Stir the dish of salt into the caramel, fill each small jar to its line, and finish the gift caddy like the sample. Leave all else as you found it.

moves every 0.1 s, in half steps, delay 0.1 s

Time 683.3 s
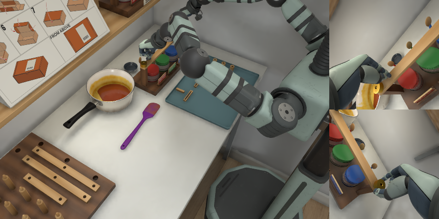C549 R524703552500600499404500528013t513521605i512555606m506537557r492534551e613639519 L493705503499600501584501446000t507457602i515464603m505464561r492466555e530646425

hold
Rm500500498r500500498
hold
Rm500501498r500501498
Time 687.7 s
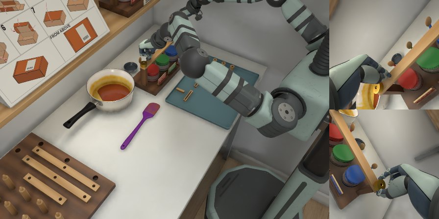C549 R524704552500600499404500528010t505522605i519554606m506537558r492534553e613639519 L493705503499600501584501446000t507457602i515464603m505464561r492466555e530646425

Ri496491498
Rt505500500i496501500
Rt503497500i498503500
Rt502495500i499505500
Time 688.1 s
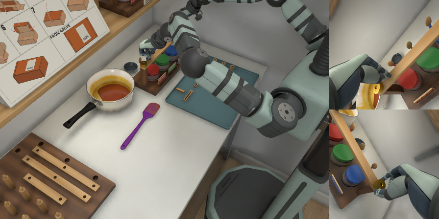C549 R524703552500600499404500528014t512520605i513556606m506537558r492534553e613639519 L493705503499600501584501446000t507457602i515464603m505464561r492466555e530646425

Rt498497500i502503500
Rt492499500i507501500
Rt487504500i513496500
Rt486507500i514493500
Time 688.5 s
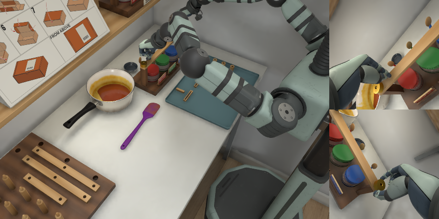C549 R524703552500600499404500528019t508517605i517559606m506537558r492534553e613639519 L493705503499600501584501446000t507457602i515464603m505464561r492466555e530646425

Rt491508500i508493500
Rt499509500i501492499
Rt506511500i495490498
Rt509511499i494489497
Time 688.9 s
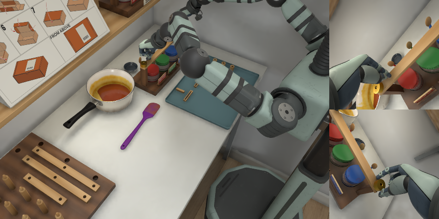C549 R524703552500600499404500528006t498525605i527551606m506537558r492534553e613639519 L493705503499600501584501446000t507457602i515464603m505464561r492466555e530646425

Rt509506500i495493498
Ri495493498
Rt509505499i494494497
Rt510505499i494494497
